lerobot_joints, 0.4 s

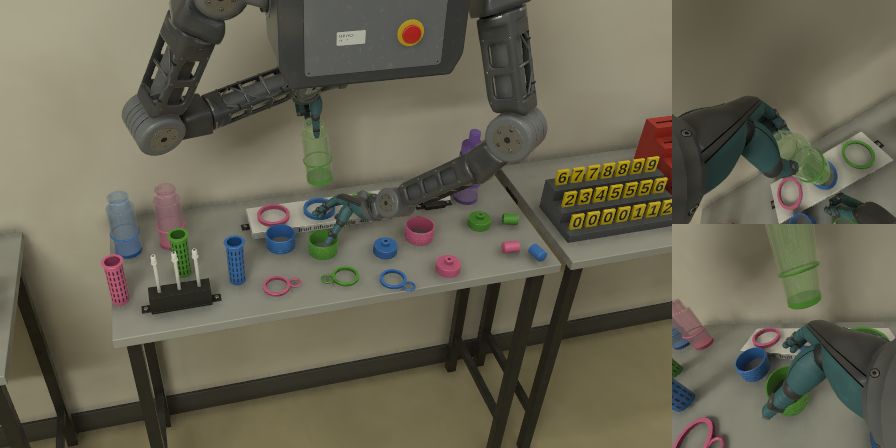R joints -25 14 -41 75 21 8 31, 188 25 77, 0 70 -71, 100 1 1, 96, tips 15 -9 124, 24 102 125, 6 103 125, -10 40 66. L joints 8 31 -67 123 -14 -78 73, 318 21 290, 0 -11 -99, -100 4 0, 43, tips 15 -17 124, 24 -74 126, 5 -75 125, -10 -43 56. Torso joints 738. Base. Camera -1210 346 1213, 76 -19 -62, -23 -97 1
{"right_j1.pos": -25.0, "right_j2.pos": 13.8, "right_j3.pos": -40.9, "right_j4.pos": 75.5, "right_j5.pos": 21.3, "right_j6.pos": 8.5, "right_j7.pos": 31.2, "right_grip.pos": 100, "right_thumb_x.pos": 15.1, "right_thumb_y.pos": -8.8, "right_thumb_z.pos": 124.1, "right_index_x.pos": 23.8, "right_index_y.pos": 102.2, "right_index_z.pos": 125.4, "right_middle_x.pos": 6.1, "right_middle_y.pos": 102.8, "right_middle_z.pos": 125.3, "right_ring_x.pos": -9.9, "right_ring_y.pos": 40.2, "right_ring_z.pos": 66.0, "left_j1.pos": 7.8, "left_j2.pos": 31.0, "left_j3.pos": -66.7, "left_j4.pos": 122.6, "left_j5.pos": -13.8, "left_j6.pos": -77.8, "left_j7.pos": 72.5, "left_grip.pos": 45, "left_thumb_x.pos": 15.4, "left_thumb_y.pos": -16.5, "left_thumb_z.pos": 124.4, "left_index_x.pos": 23.7, "left_index_y.pos": -74.5, "left_index_z.pos": 125.6, "left_middle_x.pos": 5.5, "left_middle_y.pos": -75.3, "left_middle_z.pos": 125.0, "left_ring_x.pos": -10.0, "left_ring_y.pos": -42.5, "left_ring_z.pos": 56.0, "t1.pos": 738.3, "forward.pos": 0.0, "left.pos": 0.0, "turn_left.pos": 0.0}

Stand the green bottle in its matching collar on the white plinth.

{"right_j1.pos": -25.0, "right_j2.pos": 13.8, "right_j3.pos": -41.0, "right_j4.pos": 75.4, "right_j5.pos": 21.3, "right_j6.pos": 8.5, "right_j7.pos": 31.2, "right_grip.pos": 99, "right_thumb_x.pos": 15.1, "right_thumb_y.pos": -8.8, "right_thumb_z.pos": 124.2, "right_index_x.pos": 23.7, "right_index_y.pos": 102.2, "right_index_z.pos": 125.5, "right_middle_x.pos": 6.1, "right_middle_y.pos": 103.3, "right_middle_z.pos": 125.3, "right_ring_x.pos": -9.9, "right_ring_y.pos": 40.2, "right_ring_z.pos": 65.9, "left_j1.pos": 14.9, "left_j2.pos": 17.1, "left_j3.pos": -73.4, "left_j4.pos": 107.3, "left_j5.pos": -12.2, "left_j6.pos": -74.3, "left_j7.pos": 63.5, "left_grip.pos": 29, "left_thumb_x.pos": 16.3, "left_thumb_y.pos": -38.6, "left_thumb_z.pos": 119.3, "left_index_x.pos": 23.0, "left_index_y.pos": -63.4, "left_index_z.pos": 123.3, "left_middle_x.pos": 5.5, "left_middle_y.pos": -64.2, "left_middle_z.pos": 122.1, "left_ring_x.pos": -10.0, "left_ring_y.pos": -42.6, "left_ring_z.pos": 56.0, "t1.pos": 738.7, "forward.pos": 0.0, "left.pos": 0.0, "turn_left.pos": 0.0}
